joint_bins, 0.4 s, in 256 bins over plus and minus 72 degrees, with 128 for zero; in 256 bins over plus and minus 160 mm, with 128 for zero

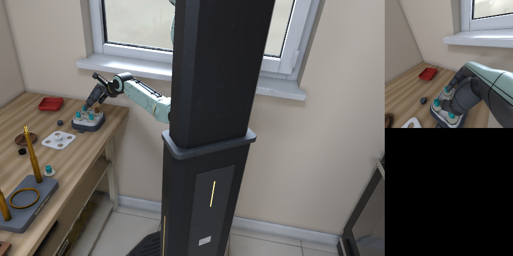R joints -22 -8 102 5 -43 53, 545 246 119, 17 65 -74, 95 -30 -4, 16, tips 20 31 149, 21 81 150, 8 53 90, -14 49 80. Torso joints 786. Base. Camera -738 393 841, 73 -39 -56, -43 -90 8

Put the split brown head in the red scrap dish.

146 129 116 177 139 80 35 128 128 128 128 128 128 128 128 128 128 128 128 128 128 128 128
